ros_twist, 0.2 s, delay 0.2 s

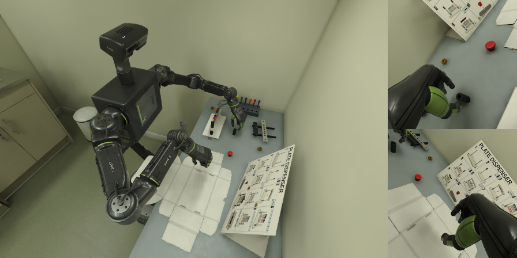R 413 -105 173, 0 0 -100, 94 33 0, 28, tips 15 17 124, 15 76 125, 6 43 74, -10 40 66, -21 39 59. L 525 292 71, 0 0 -100, -86 52 0, 18, tips 15 -24 124, 15 -71 125, 6 -43 74, -10 -40 66, -22 -39 59. Base. Camera 525 -574 897, -22 66 -72, 95 32 1

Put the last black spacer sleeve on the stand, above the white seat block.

right_twist: {linear: {x: 0.000, y: 0.000, z: 0.000}, angular: {x: 0.00, y: 0.00, z: 0.00}}
right_gripper: {position: 0.027}
right_thumb: {thumb_x: 0.000, thumb_y: 0.000, thumb_z: 0.000}
right_index: {index_x: 0.000, index_y: 0.000, index_z: 0.000}
right_middle: {middle_x: 0.000, middle_y: 0.000, middle_z: 0.000}
right_ring: {ring_x: 0.000, ring_y: 0.000, ring_z: 0.000}
right_little: {little_x: 0.000, little_y: 0.000, little_z: 0.000}
left_twist: {linear: {x: 0.002, y: -0.001, z: -0.070}, angular: {x: 0.00, y: 0.00, z: 0.00}}
left_gripper: {position: 0.015}
left_thumb: {thumb_x: 0.000, thumb_y: -0.027, thumb_z: 0.000}
left_index: {index_x: 0.002, index_y: 0.020, index_z: 0.001}
left_middle: {middle_x: 0.000, middle_y: 0.000, middle_z: 0.000}
left_ring: {ring_x: 0.000, ring_y: 0.000, ring_z: 0.000}
left_little: {little_x: 0.000, little_y: 0.000, little_z: 0.000}
cmd_vel: {linear: {x: 0.000, y: 0.000}, angular: {z: 0.00}}
